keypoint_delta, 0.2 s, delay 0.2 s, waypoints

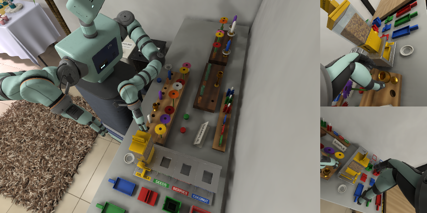R -266 507 261, 1 100 6, 84 2 -55, 81, tips 13 -10 103, 18 89 104, 3 90 105. L -151 757 377, 0 100 0, -49 0 87, 50, tips 12 -8 104, 18 -71 105, 3 -71 105. Base. Camera 898, -6 84 54, 100 7 0

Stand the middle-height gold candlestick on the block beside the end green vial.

R501500500499499501499500501t500500500i500500500 L501502501497500503501500495t500500500i500500500m500500500 B501499500
